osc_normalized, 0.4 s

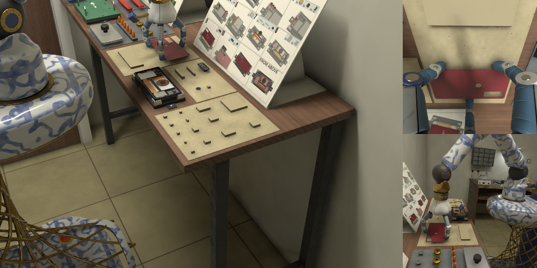R 506 219 816, 0 0 -100, 50 87 0, 99, tips 0 -58 147, 50 28 146, -50 29 146. Base. Camera 36 -980 1436, 36 72 -60, 89 -45 -2

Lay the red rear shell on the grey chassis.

[-0.003, -0.005, 0.036, 0.000, 0.000, 0.000, -0.13, 0.000, 0.023, 0.000, -0.025, -0.013, -0.004, 0.016, -0.006, -0.001, 0.000, 0.000, 0.000]
